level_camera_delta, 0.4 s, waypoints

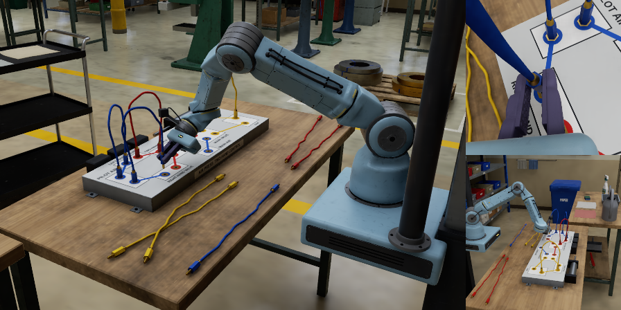R -195 586 1270, -61 52 -60, -71 -1 70, 13. Base. Camera 685, 0 42 91, 100 -1 0

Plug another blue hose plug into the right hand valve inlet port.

R501505501500500500487 B500500500
